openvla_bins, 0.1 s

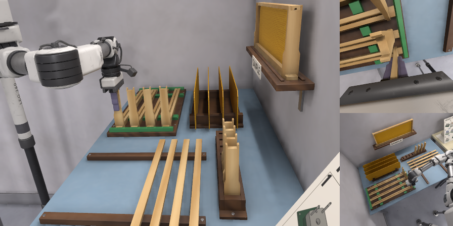R -197 -23 1069, 8 93 36, -12 37 -92, 9. Base. Camera 458, -7 -93 -36

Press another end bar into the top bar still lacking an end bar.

128 128 128 128 128 128 59 128 128 128
